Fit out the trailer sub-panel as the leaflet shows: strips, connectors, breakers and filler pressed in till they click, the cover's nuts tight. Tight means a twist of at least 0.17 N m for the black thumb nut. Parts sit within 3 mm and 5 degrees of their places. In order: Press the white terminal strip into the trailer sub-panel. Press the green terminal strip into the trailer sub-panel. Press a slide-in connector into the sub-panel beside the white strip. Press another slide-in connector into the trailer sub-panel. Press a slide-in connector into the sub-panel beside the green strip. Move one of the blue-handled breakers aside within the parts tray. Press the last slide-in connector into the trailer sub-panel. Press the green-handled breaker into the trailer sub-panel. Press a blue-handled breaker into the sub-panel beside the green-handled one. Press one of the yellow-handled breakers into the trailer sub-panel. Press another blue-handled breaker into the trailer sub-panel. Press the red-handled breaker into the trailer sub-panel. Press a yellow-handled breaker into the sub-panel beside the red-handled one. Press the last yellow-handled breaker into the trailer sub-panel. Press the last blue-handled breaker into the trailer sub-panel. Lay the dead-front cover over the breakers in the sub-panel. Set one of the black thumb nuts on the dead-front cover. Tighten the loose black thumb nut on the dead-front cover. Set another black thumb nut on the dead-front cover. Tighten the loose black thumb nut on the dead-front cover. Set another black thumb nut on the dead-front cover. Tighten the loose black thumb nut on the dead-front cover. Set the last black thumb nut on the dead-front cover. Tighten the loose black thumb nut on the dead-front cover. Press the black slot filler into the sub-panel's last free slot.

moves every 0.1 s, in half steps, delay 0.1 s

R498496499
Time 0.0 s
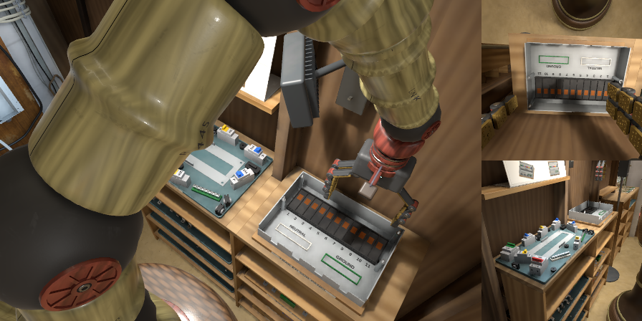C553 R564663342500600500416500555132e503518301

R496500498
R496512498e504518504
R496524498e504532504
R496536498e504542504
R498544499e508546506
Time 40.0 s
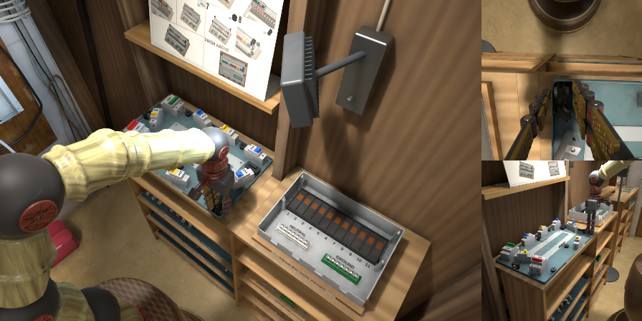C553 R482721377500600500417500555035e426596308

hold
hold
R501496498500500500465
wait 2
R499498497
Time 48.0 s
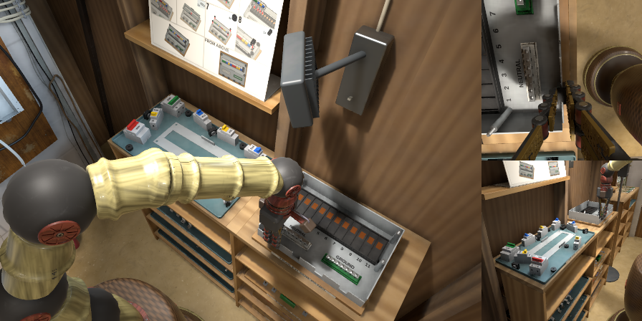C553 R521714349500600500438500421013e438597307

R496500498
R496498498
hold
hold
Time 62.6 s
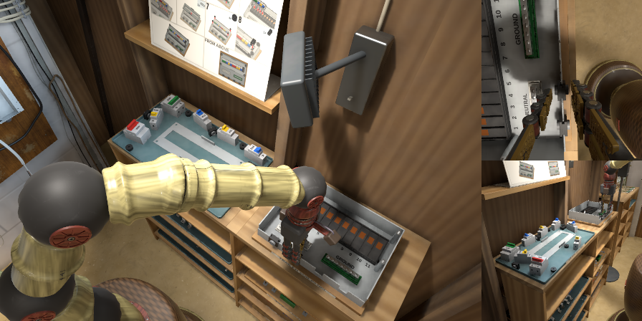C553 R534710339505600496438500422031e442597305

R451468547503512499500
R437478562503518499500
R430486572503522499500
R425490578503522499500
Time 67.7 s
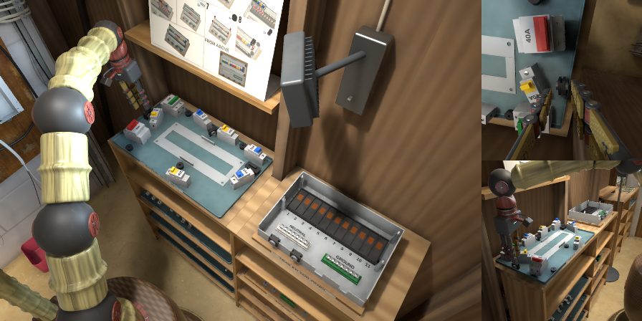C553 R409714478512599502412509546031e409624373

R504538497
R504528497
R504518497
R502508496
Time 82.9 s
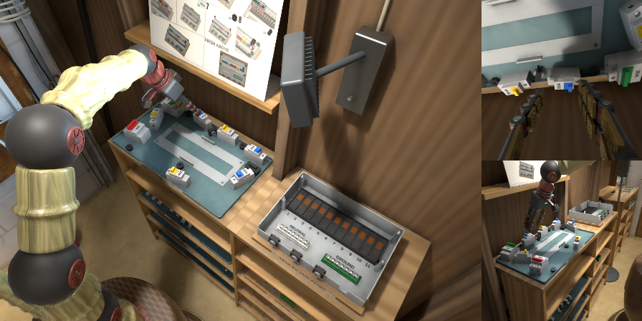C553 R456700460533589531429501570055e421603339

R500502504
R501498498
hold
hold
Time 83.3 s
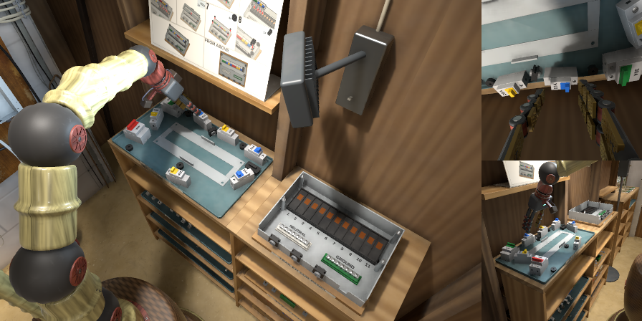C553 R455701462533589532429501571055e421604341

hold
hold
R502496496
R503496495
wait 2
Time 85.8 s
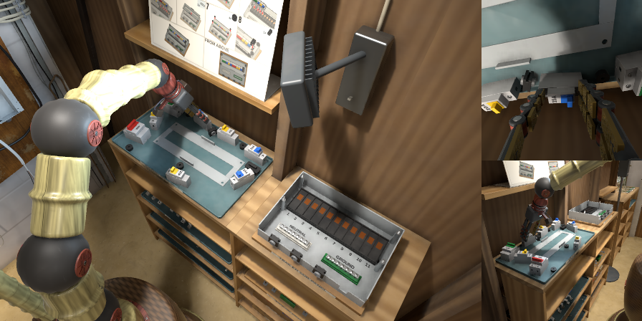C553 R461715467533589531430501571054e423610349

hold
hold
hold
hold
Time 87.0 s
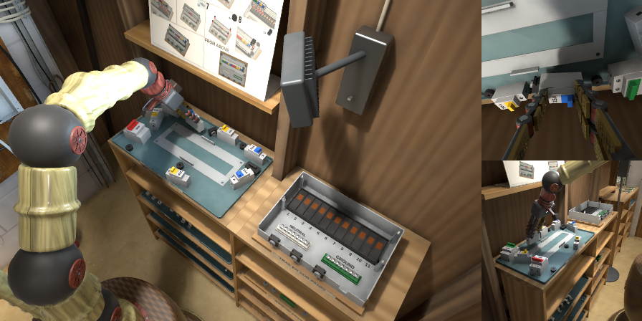C553 R452708455533589532430501571043e419603335

R442492419
R442496419
R445498423
R451500428
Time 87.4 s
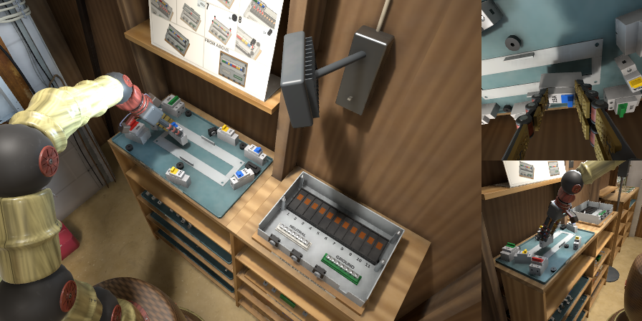C553 R439707439533588532430501571043e415599319

R457504438
R465506449499500502500
R472508461
R483512476
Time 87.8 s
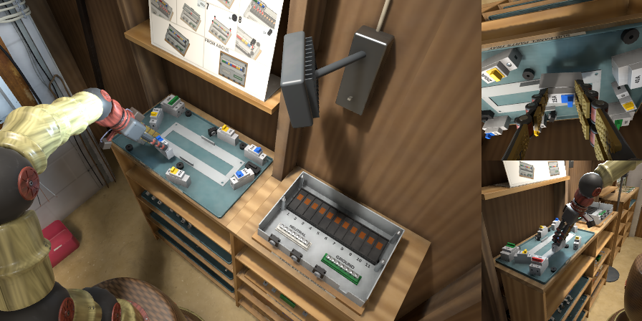C553 R430708426533589532430500571043e414598311

R491516487e498498508
Re500498509
R500500496
hold
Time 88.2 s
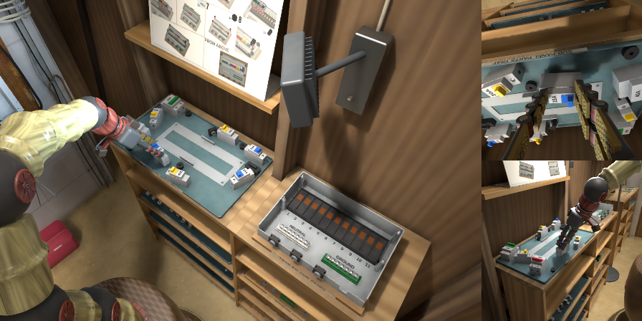C553 R428711424533589532430501571043e414598311

hold
R501500498
R502506496499500502500
R502508496
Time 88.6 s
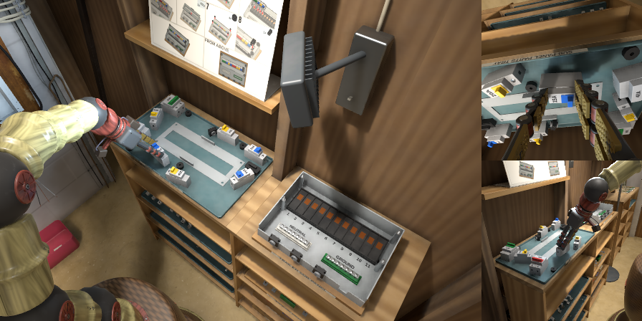C553 R428711424533589532430500571043e414598311

R502508496
R500508496
R500506496
R501502498
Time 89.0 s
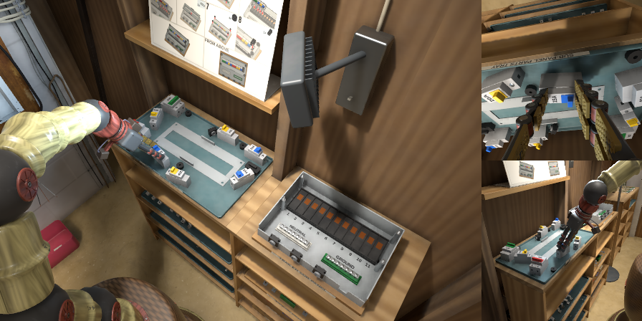C553 R428714424532589531430500571043e414598312

hold
hold
hold
R500498496502498501510
hold
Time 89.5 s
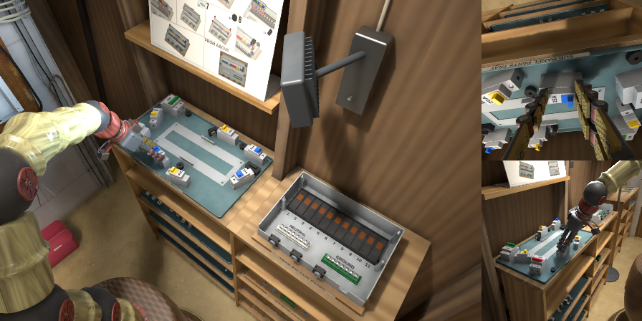C553 R428715424532589531430500571043e414598313

R502498496500500500500
R501498498
hold
hold
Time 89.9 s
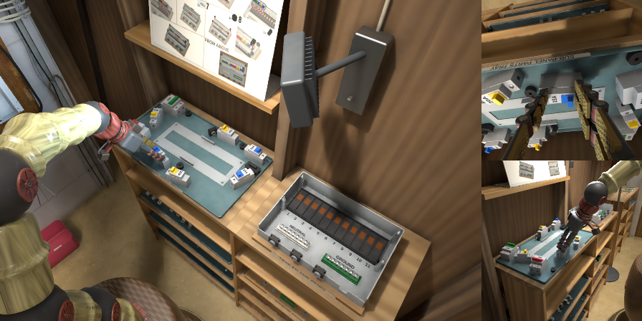C553 R428715424532589532429500571049e414598312

hold
hold
R498490495
R494476490
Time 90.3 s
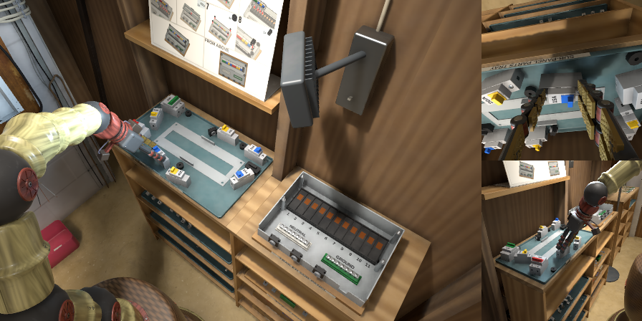C553 R428714424532589532429500571053e414598312

R496462494500502500500
R505452503501506503500
R526456524500512504500
R551468546498516504500
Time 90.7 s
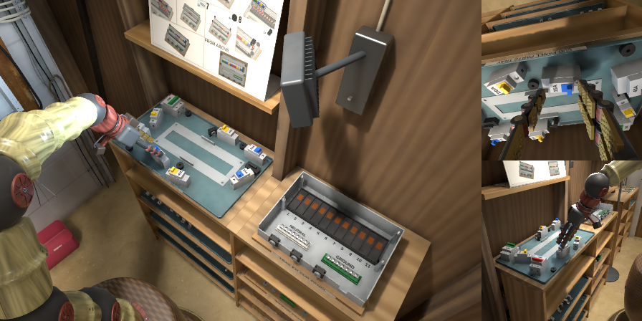C553 R429707424532590531431499573053e414597309

R567482558498518504500
R577492561499518502500
R578494559500518500500
R577498557498518499500
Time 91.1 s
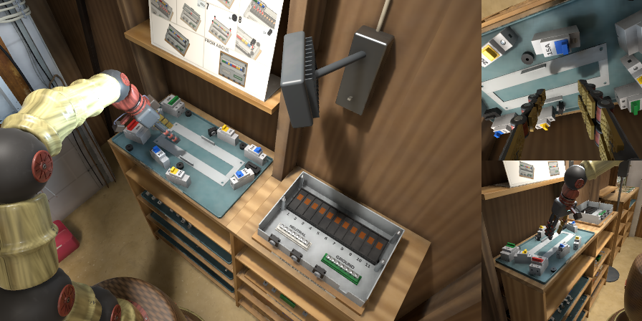C553 R443704437533591525442499581053e416598321

R572502552498516499500
R566504547500514500500
R555506537501510498500
R545510527501508498500
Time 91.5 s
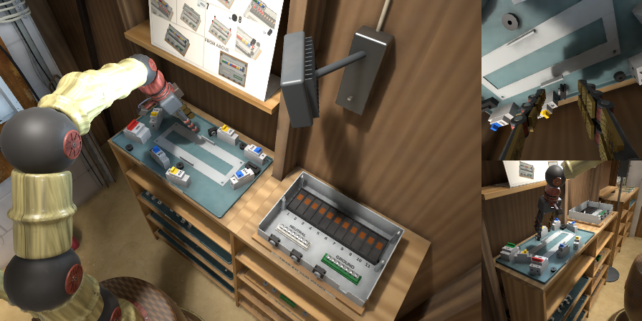C553 R460706449535592519452500588053e422604339

R532512521
R521514513503502499500
R512510504
hold
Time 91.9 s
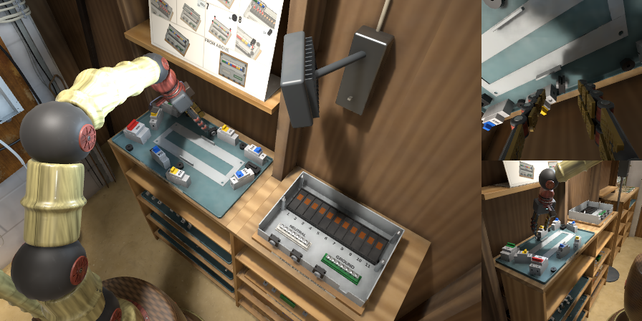C553 R465710453536592518454500589053e424606343

R499498497
hold
hold
hold
R502496496500500500482
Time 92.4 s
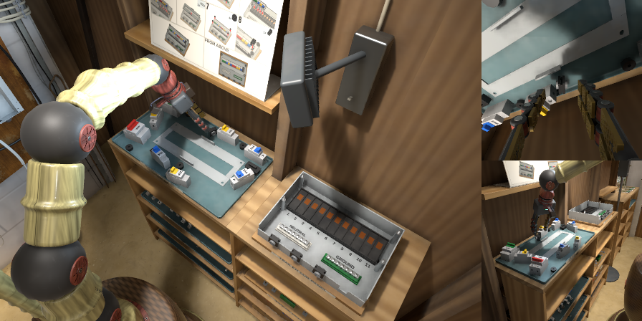C553 R465710453536591518454500589053e423606343

hold
hold
hold
hold
hold
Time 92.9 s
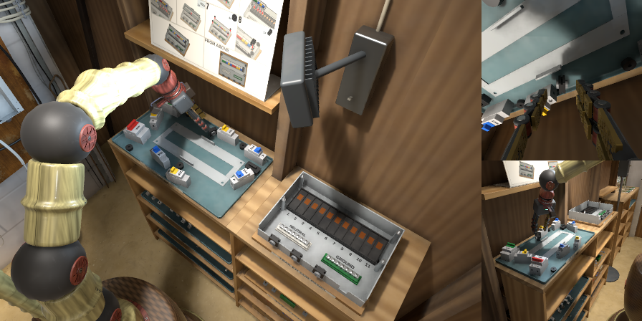C553 R465710453536591518454500589040e424606343

hold
hold
R501498498
R504510500
R510522503
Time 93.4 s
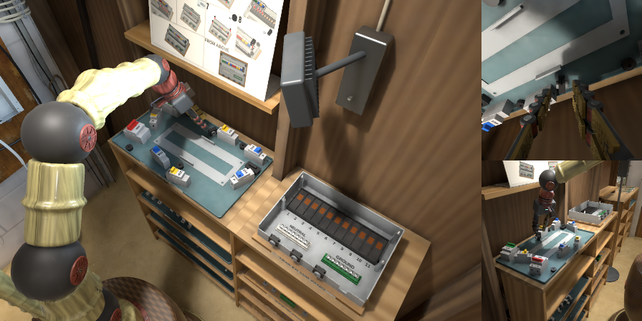C553 R465711453536591518454500589035e424607344

R513534505501500498500
R514540507
R515538505
R515532505
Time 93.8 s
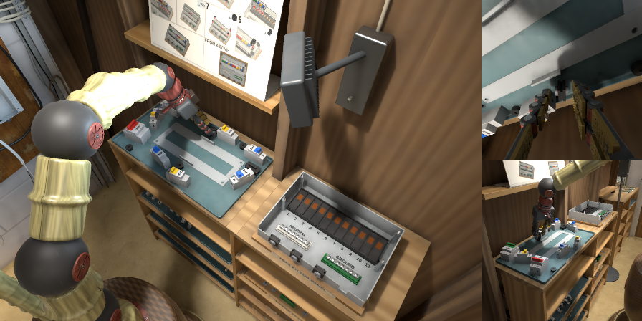C553 R468718454537591518454500589035e425609347

R512524504
R508514502
R505504498
R502500496
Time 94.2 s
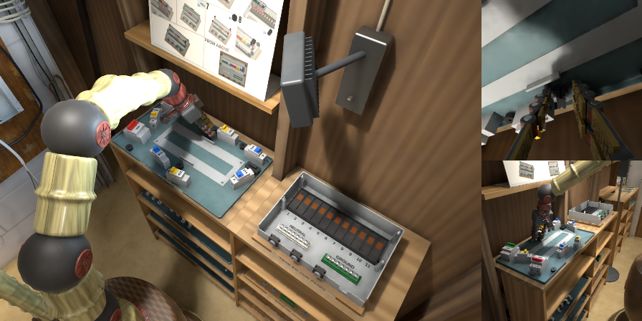C553 R470724456537591519454500589035e426612351

hold
hold
R501498498500500500465
hold
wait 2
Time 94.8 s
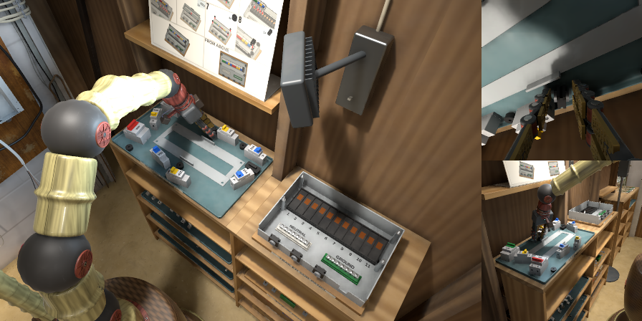C553 R470724456537591519454500589035e426612351

hold
hold
hold
hold
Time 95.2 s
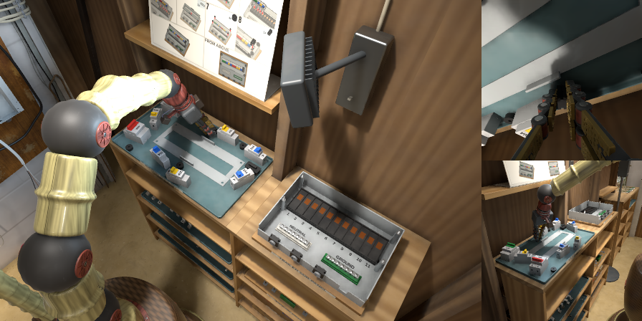C553 R470724456537591519455500589014e426612351

R499496497
hold
R500488496
R498472495
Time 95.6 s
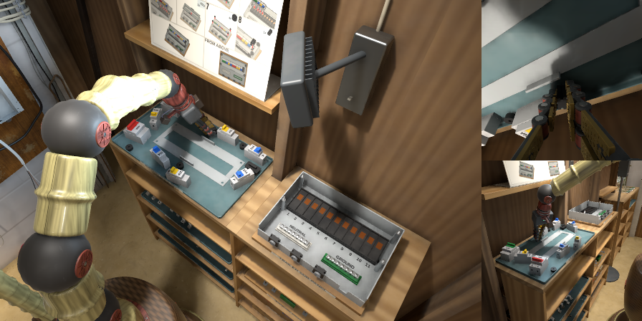C553 R470724455537591519454500589013e426612350

R491460482499506502500
R480454463500512504500
R480454443501516507500
R489454420500522509500
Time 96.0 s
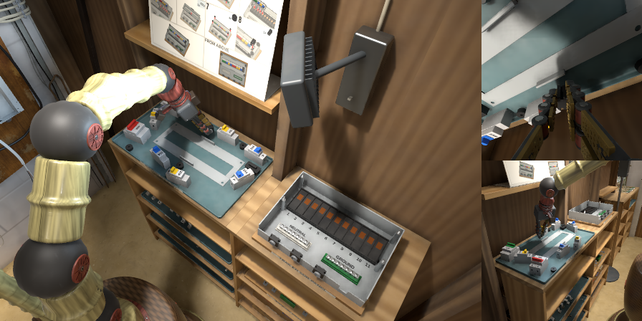C553 R467716450536592517460499591013e425608346

R508460408498526508500
R529466403497526505500
R546472405496524503500
R554476406496522503500
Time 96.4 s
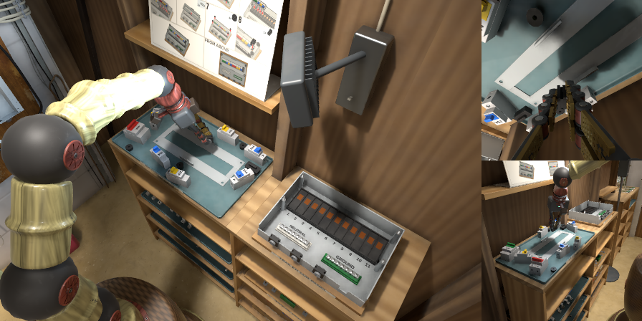C553 R470708431534593511476497597013e424602331

R558480408496522503500
R559482409496522503500
R563484411497522501500
R565484412498520499500
